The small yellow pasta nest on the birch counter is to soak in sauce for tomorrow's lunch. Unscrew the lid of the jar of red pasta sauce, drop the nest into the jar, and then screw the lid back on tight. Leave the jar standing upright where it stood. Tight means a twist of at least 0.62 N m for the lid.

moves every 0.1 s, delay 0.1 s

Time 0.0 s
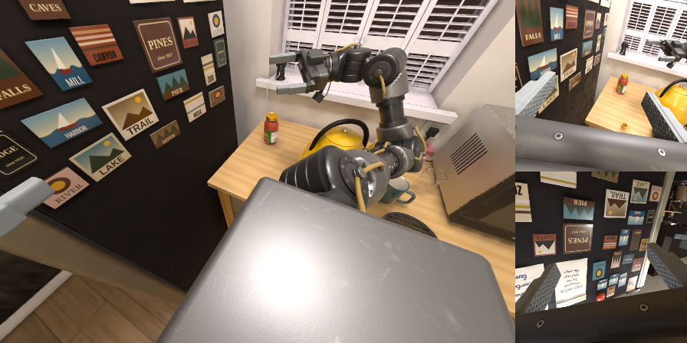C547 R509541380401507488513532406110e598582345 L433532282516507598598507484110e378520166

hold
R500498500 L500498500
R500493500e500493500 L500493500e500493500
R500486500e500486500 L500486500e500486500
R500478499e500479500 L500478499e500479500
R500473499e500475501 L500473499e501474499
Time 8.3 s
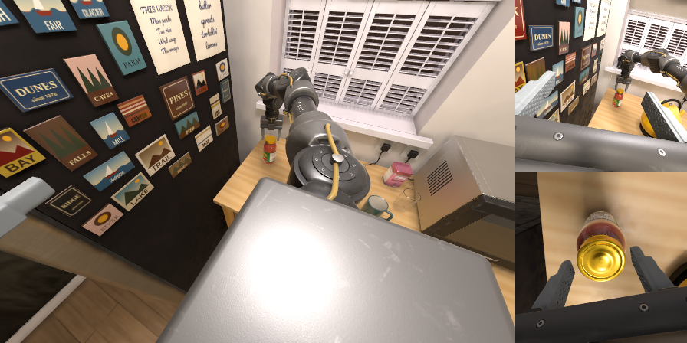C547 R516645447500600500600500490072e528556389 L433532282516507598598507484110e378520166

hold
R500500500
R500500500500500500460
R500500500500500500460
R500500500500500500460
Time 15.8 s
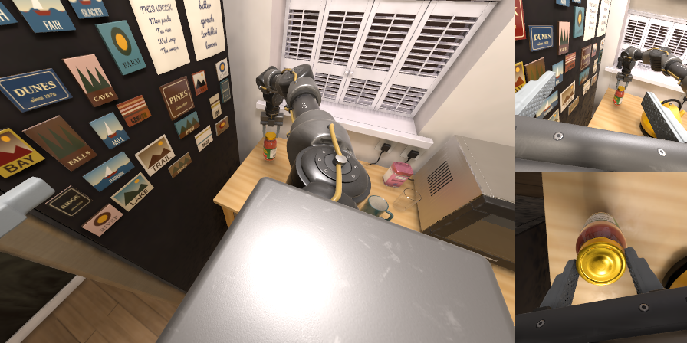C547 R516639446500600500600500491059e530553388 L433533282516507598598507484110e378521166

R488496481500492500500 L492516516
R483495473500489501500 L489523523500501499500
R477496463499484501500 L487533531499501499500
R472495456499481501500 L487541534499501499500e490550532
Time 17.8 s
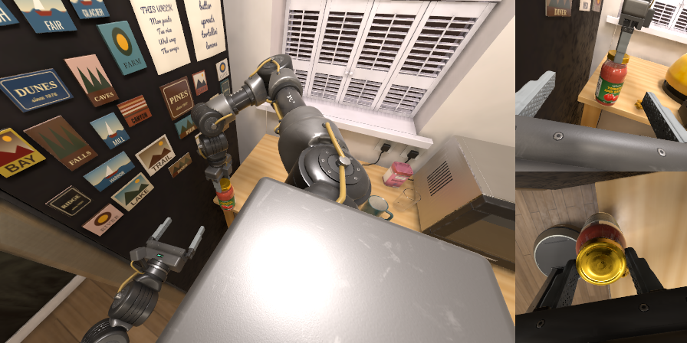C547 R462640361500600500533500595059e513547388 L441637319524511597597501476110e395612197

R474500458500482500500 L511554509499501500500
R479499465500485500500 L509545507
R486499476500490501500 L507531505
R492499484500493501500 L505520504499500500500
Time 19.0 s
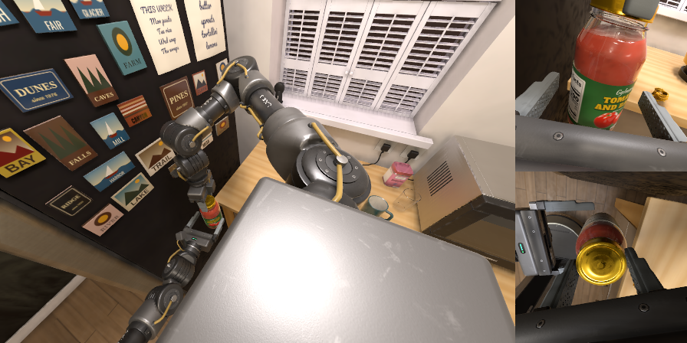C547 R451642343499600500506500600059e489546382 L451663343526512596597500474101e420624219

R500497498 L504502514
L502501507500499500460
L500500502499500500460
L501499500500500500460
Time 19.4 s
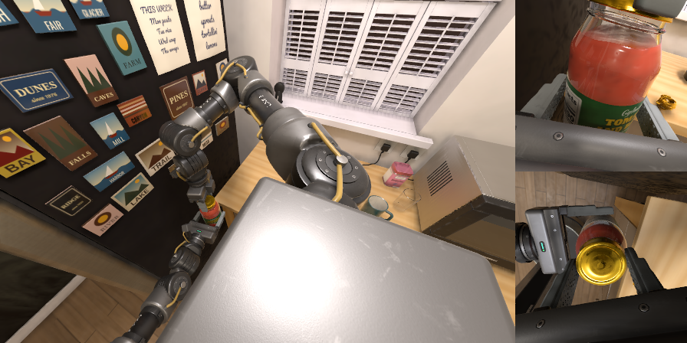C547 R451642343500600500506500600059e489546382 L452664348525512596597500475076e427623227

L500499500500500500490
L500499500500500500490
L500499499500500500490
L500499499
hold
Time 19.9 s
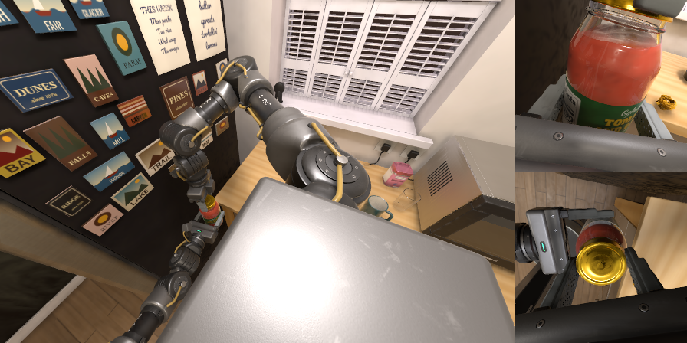C547 R451642343500600500506500600059e489546382 L452664348525512596597500475074e427623227

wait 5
L500498499
hold
hold
hold
R501498499500496500500
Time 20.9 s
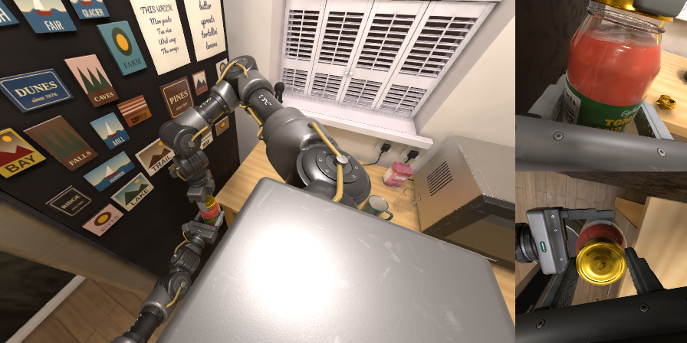C547 R451642343500600500506500600059e489546382 L452664348525512596597500475074e426623227

R501498499500491500500
R501498499500483500500 L501499499
R501498499500474500500
R501498499500464500500e498496498
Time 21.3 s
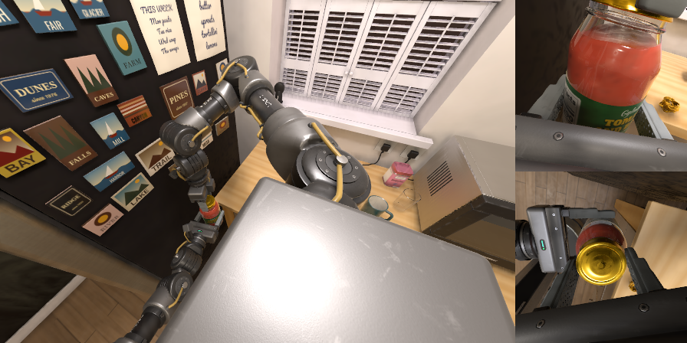C547 R451642343500600500495500600059e489546382 L452664349522512597598500478074e427624227

R501498498500456500500
R500497498500448500500
R500497498500443500500
R500497499500441500500e499496499 L500498499500501500500
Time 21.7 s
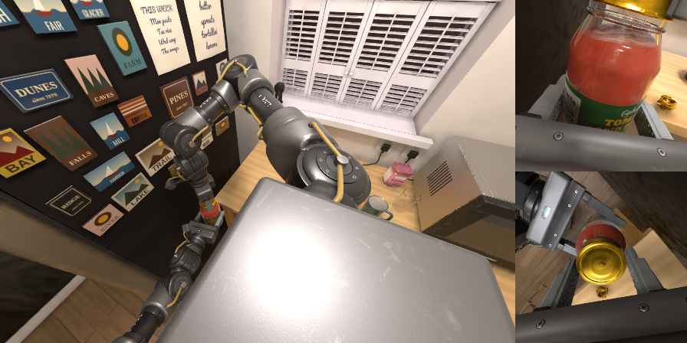C547 R451642343500600500439500580059e489546382 L452664348525512596597500475074e427624227

R501498499500441500500
R501498499500441500500e499496499
R501498499500441500500
R501498499500441500500e499496499
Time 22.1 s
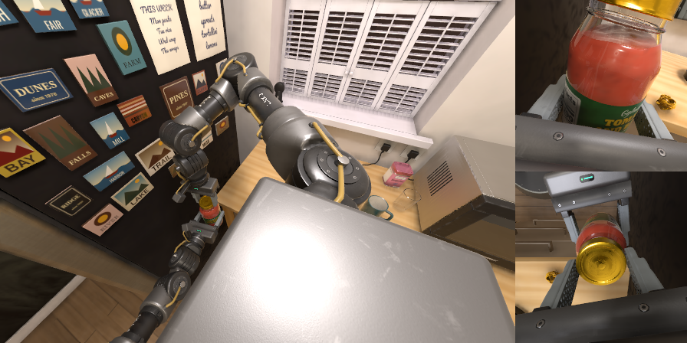C547 R451641343500600500401500513059e489545382 L452664348525512596597500475074e426623227

R501498499500441500500
R501498499500442500500e499496499
R501498499500441500500
R501498500500441500500e498496498
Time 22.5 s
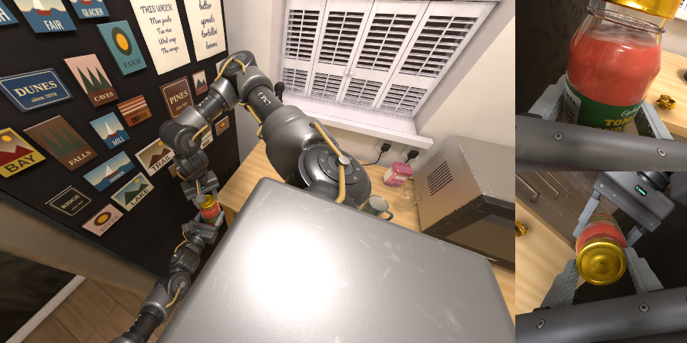C547 R451641343500600500421500439059e488544381 L452663348525512596597500475074e426623227

R501498500500441500500
R501498500500441500500
R501498499500442500500e500498499
R500498500500441500500
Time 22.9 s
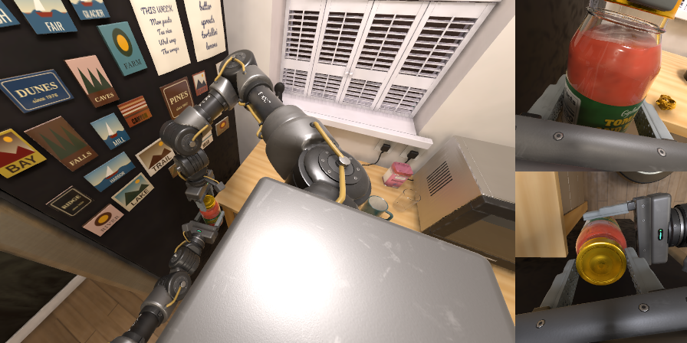C547 R451641343500600500488500401059e488543381 L452664348525512596597500475074e426623227

R500498499500441500500e498496498 L500499499
R500498499500441500500
R501498499500442500500e499496499
R501498500500442500500
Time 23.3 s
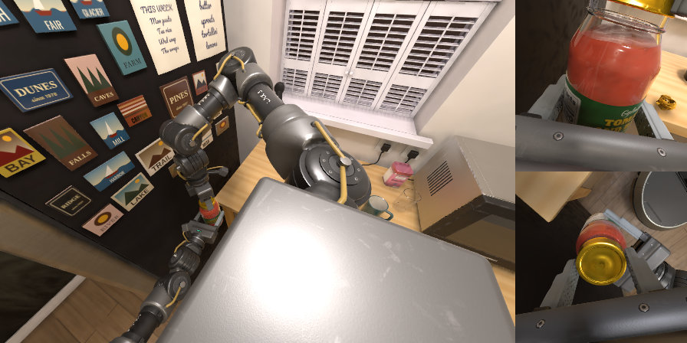C547 R451641343500600500562500422059e488542381 L452664348525512596597500475074e426623227

R500497500500442500500e498495498
R500496499500446500500
R500495499500451500500
R500495499500461500500
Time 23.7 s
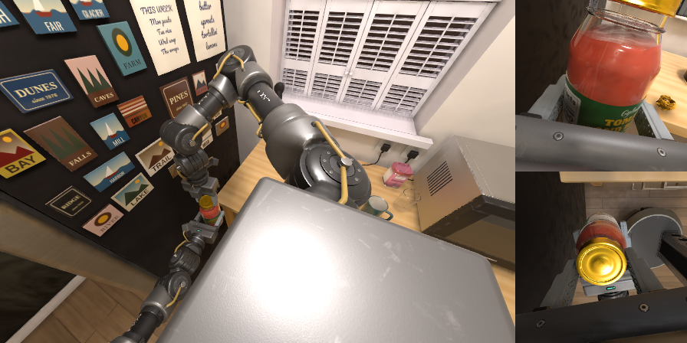C547 R451641343500600500599500485059e488541381 L452664348525512596597500475074e426623227

R500494499500471500500
R500497499500484500500e497496497
hold
hold
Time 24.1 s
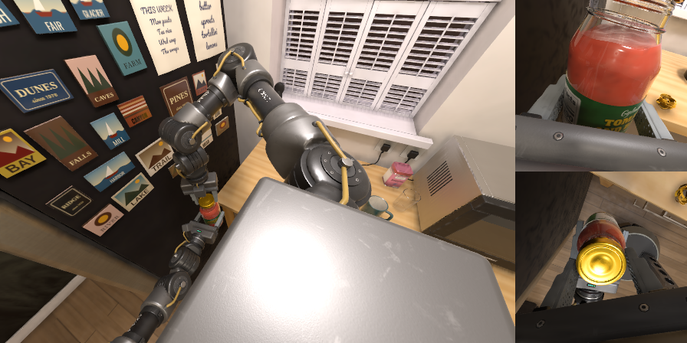C547 R451639343500600500598500519059e488539381 L452664348525513596597500474074e426623227

hold
R501496500
R501492500
R504487501500502500500
R508484503500504500500
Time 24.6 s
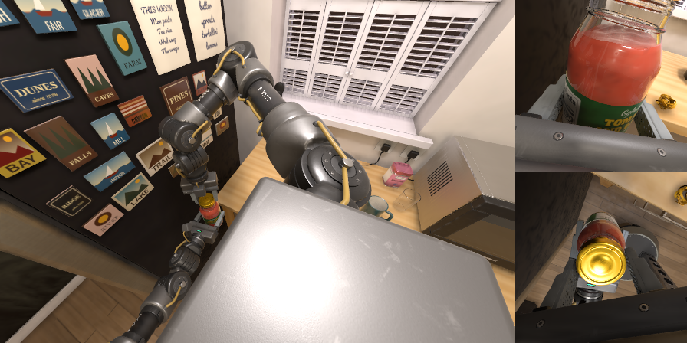C547 R451638343500600500598500519059e489538381 L452664348525513596597500474074e426623227

R517483509500509500500
R526484516500514500500
R537492523500520499500
R545501528500525499500
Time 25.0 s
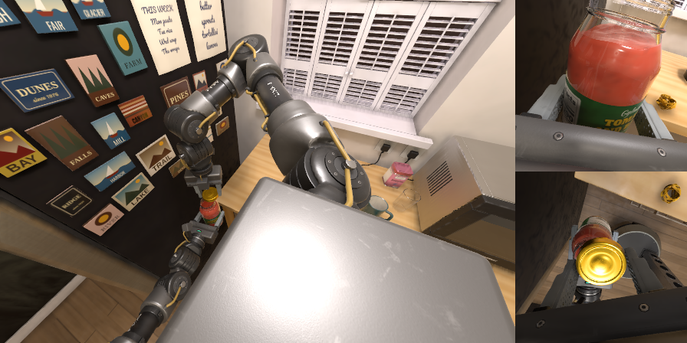C547 R458632348499600500600501505059e503535385 L453664348525512596597500474074e427623227

R549513530500529500500e560517510
R548522529501530500500
R545531527501530500500e556533504
R543537527500530500500e556538500
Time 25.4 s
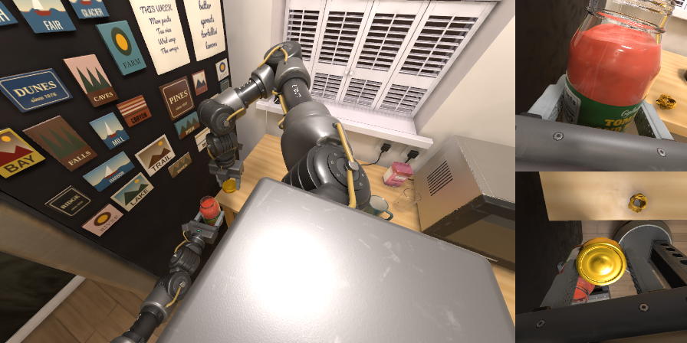C547 R474636358500600499596500472059e520540388 L452664348525513596597500474074e426623227

R543541526500530500500e553536498
R542543526500530500500e550529492
R542543526501530500500
R540543525501529500500
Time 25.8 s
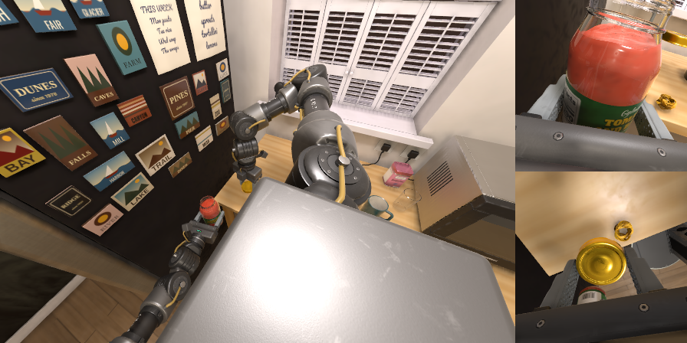C547 R491651369500600499577499436059e541554387 L452664348525513596597500474074e426623227

R534542521501525500500
R529543517501521500500
R520540512501515500500e502511498
R513535508500509501500e495512500
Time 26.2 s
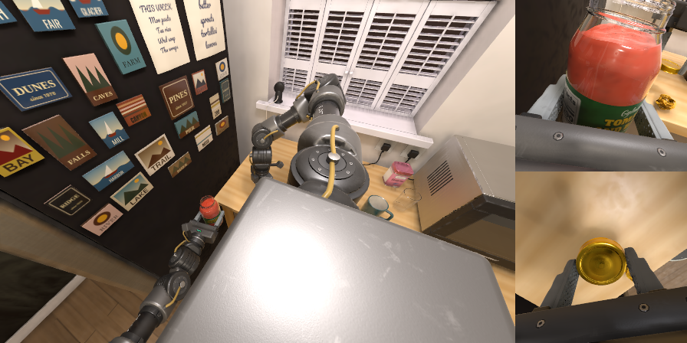C547 R504668378501600500550499413059e550559385 L452663348525513596597500474074e426623227

R506527503500504501500e491511501
R502519501e490510501
R500511499
R500508499500500500522
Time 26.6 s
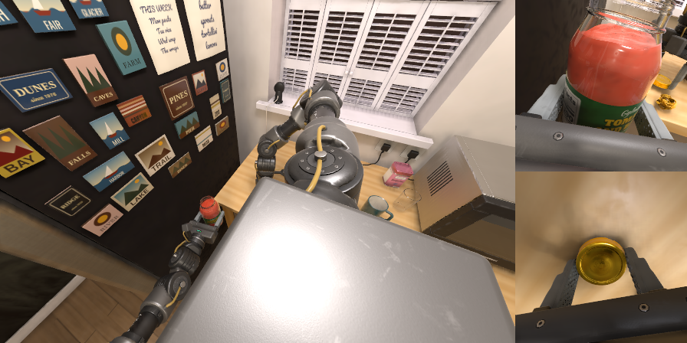C547 R508680380500600500543500410059e548563385 L452664348525513596597500474074e426623227

hold
hold
R500499499
hold
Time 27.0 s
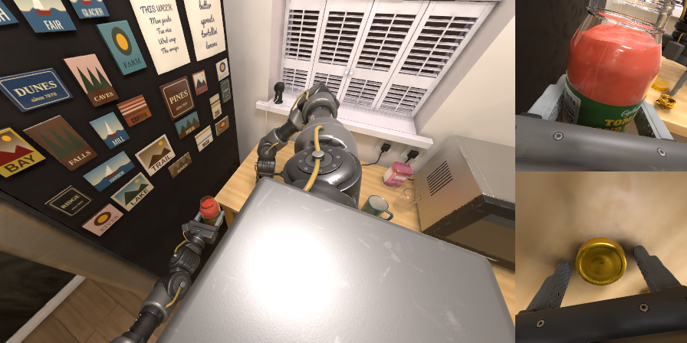C547 R508683380500600500543500410081e547564385 L452664348525513596597500474074e426623227

hold
hold
hold
R500500500
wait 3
R501495499
R501489498501502500500
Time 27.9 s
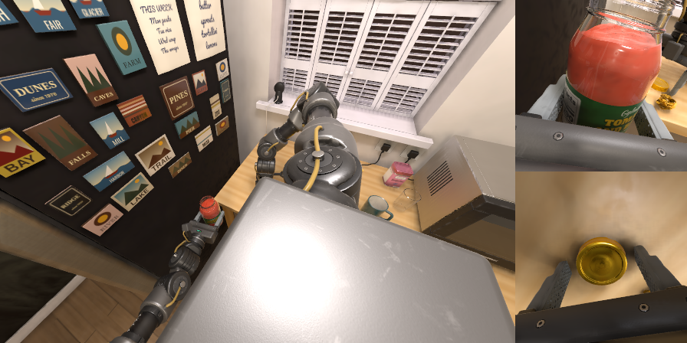C547 R508682380500600500543500410081e547564385 L452664348525513596597500474074e426623227

R501482494503506501500
R501477489505512503496
R503473482508522505500
R505471475511531507493
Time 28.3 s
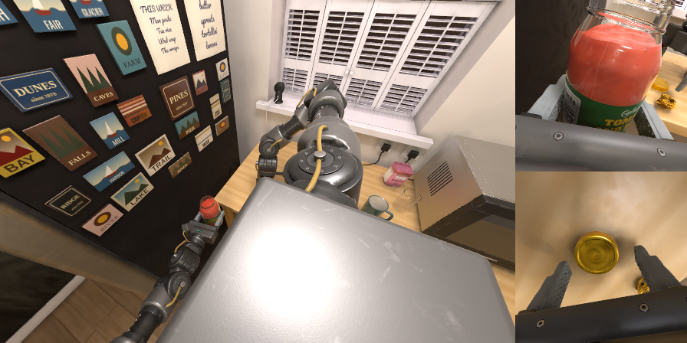C547 R509674377497600506528507404077e554561383 L452664348525512596597500474074e426623227

R506473468513540511500
R506475464514545515500
R503480463514548519500
R498485465513547522497
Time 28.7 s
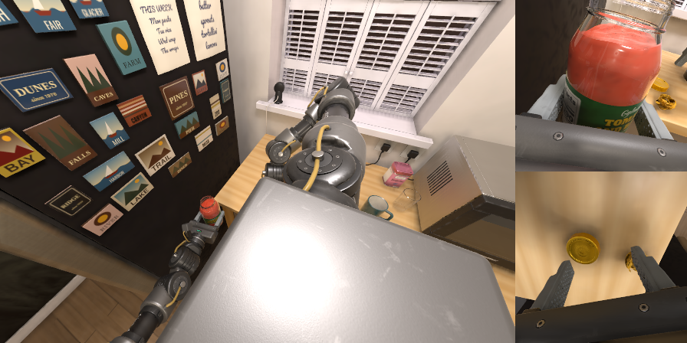C547 R510665366490596525478522405074e559560382 L452664348525512596597500474074e426623227

R491495471512544524500
R486503477511541524500e457545506
R482510482509535524500e456552500
R479513485507531524500e458551496
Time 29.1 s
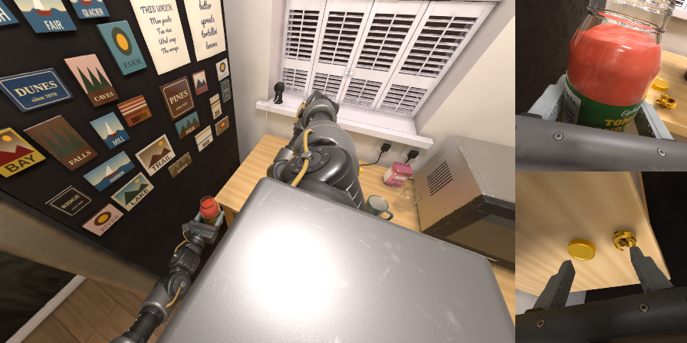C547 R506665355482585550420516443071e543575384 L452664348525513596597500474074e426623227

R481513490505523520500
R486510493504516514500
R492505496503509508500
hold
